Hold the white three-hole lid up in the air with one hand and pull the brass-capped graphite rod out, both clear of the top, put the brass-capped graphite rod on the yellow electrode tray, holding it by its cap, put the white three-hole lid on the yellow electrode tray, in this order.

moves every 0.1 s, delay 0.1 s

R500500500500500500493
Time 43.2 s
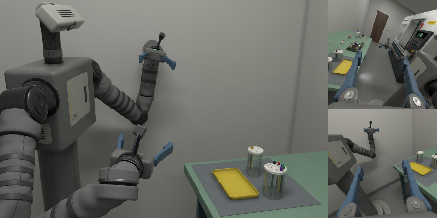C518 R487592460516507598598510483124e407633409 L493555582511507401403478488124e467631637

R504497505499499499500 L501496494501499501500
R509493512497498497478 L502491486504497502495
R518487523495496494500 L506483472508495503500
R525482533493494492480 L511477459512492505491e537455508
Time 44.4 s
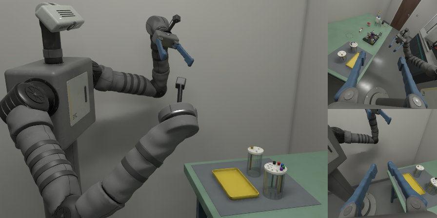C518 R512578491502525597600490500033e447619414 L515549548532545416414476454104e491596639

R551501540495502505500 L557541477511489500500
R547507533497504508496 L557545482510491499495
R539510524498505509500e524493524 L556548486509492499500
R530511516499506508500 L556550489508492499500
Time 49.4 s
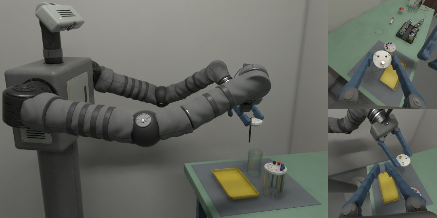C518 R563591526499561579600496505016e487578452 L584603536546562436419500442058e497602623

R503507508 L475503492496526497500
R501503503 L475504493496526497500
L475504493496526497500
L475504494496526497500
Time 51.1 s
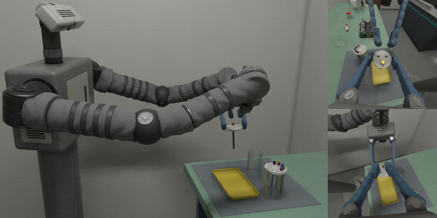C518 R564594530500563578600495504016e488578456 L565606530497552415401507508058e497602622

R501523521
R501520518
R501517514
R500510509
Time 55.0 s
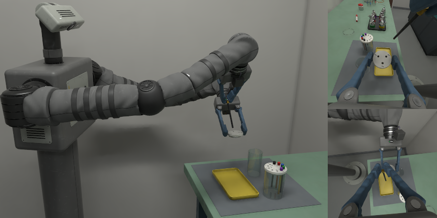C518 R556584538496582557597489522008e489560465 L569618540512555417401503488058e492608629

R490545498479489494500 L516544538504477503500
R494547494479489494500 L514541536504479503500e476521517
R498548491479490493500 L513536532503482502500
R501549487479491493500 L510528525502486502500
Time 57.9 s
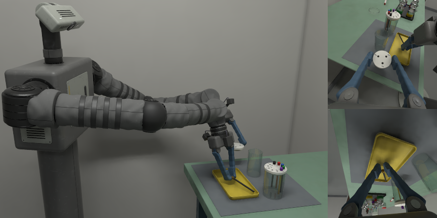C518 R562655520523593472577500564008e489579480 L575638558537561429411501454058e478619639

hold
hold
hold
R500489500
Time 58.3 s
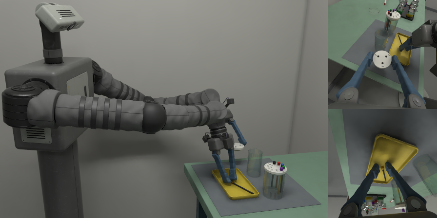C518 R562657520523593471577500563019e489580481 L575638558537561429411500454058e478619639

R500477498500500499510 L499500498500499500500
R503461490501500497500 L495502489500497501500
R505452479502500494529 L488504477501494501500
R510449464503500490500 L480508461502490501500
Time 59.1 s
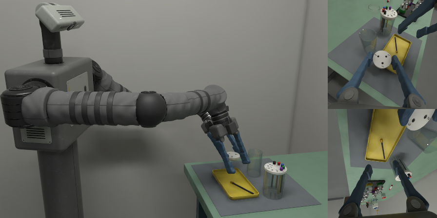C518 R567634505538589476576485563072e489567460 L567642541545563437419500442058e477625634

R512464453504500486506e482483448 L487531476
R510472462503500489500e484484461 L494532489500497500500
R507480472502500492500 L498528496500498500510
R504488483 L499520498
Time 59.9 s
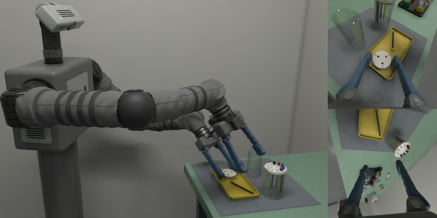C518 R572621487553582480572469562087e482560437 L563656533549564441424500435068e472634627

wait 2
L500490500
L499478501500500500510
L497462504
L493451508500500500525
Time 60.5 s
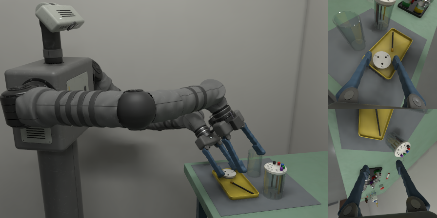C518 R572621487553582480572469562087e482560437 L563653533549564441424499435068e473633627

L490448512
L488451515500500500506
L489461513
L492471511
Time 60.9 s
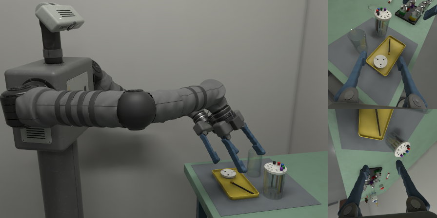C518 R572621487553582480572469562087e482560437 L560638536550564441424500435099e476627632

L495483506
L497492503
L499497501
hold
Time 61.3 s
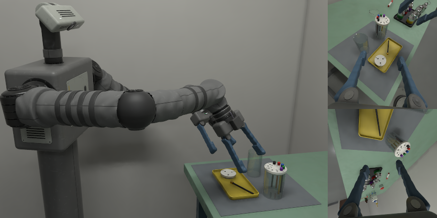C518 R572621487553582480572469562087e482560437 L558631538550564441424500435099e477624635

hold
hold
hold
hold
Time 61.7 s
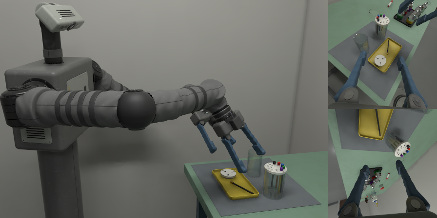C518 R572621487553582480572469562087e482560437 L558630539550564441424500435099e477623635

hold
hold
hold
hold
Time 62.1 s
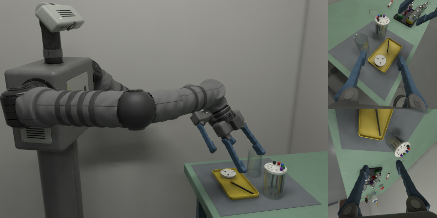C518 R572621487553582480572469562087e482560437 L558630539550564441424500435099e477623635

done
